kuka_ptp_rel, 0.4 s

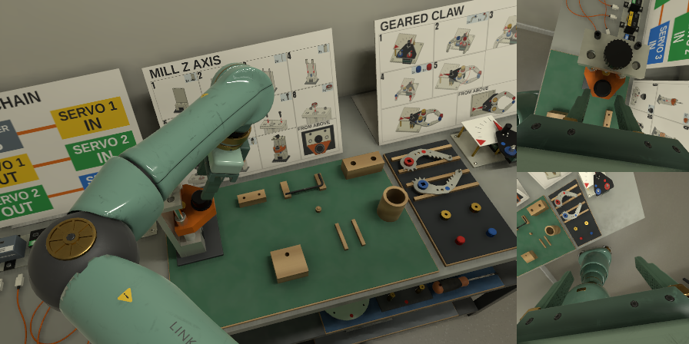R joints 140 41 -103 101 -99 124 -164, 423 -199 426, 0 0 -100, 0 -100 0, 110. L joints 107 56 -106 91 122 -125 0, 499 431 205, -8 41 -91, 98 20 0, 44. Torso joints 326. Base. Camera 137 304 737, 58 5 -82, -2 -100 -7

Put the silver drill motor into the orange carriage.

R: PTP_REL {A1 -0.02, A2 -0.06, A3 0.00, A4 -0.06, A5 0.00, A6 0.00, A7 0.00}
L: PTP_REL {A1 9.14, A2 -3.51, A3 -2.25, A4 -1.17, A5 11.84, A6 -8.58, A7 5.42}
